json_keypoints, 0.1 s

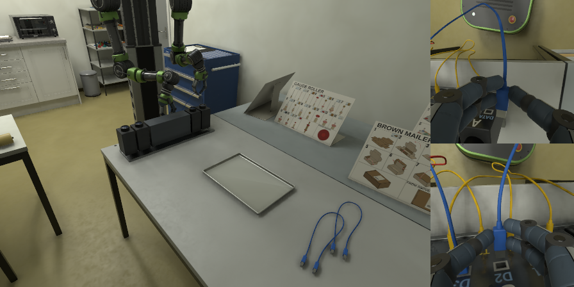R 408 -12 824, -4 16 -99, -25 95 17, 10, tips 0 -17 145, 12 10 146, -12 10 146. L 307 231 907, 0 -21 -98, -6 98 -21, 7, tips 0 14 144, 12 -7 146, -12 -12 146. Base. Camera 1769 -457 1479, -75 42 -51, 48 88 3
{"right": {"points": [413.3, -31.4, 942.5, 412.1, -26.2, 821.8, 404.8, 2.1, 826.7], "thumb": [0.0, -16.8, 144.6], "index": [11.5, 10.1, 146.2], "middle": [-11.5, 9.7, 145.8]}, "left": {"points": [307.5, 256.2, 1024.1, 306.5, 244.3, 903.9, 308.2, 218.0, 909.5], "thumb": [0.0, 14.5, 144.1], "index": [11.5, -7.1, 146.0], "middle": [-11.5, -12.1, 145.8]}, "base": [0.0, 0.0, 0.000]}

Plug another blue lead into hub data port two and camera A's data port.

{"right": {"points": [425.1, -27.8, 943.1, 423.1, -19.3, 823.0, 418.0, -0.2, 826.1], "thumb": [0.0, -7.1, 141.2], "index": [11.5, 1.2, 142.3], "middle": [-11.5, 2.7, 142.8]}, "left": {"points": [307.7, 256.4, 1024.0, 306.8, 241.0, 904.6, 308.0, 221.4, 908.8], "thumb": [0.0, -0.3, 137.2], "index": [11.5, 4.7, 140.3], "middle": [-11.5, -0.6, 141.0]}}
